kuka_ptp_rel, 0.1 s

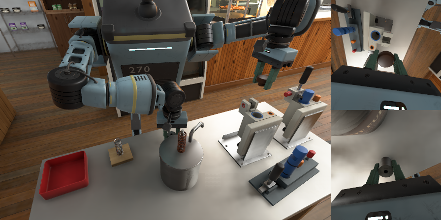R joints 113 5 -102 103 -97 79 -72, 377 51 28, 0 0 -100, -16 -99 0, 34. L joints 155 70 -106 118 -70 101 149, 402 350 269, 0 0 -100, -98 -18 0, 40. Torso joints 400. Base. Camera 861 -51 538, -79 13 -60, 16 99 0

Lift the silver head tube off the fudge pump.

R: PTP_REL {A1 -0.03, A2 0.20, A3 -0.01, A4 0.31, A5 -0.19, A6 -0.17, A7 0.14}
R: GRIP(56.2)
L: GRIP(30.2)
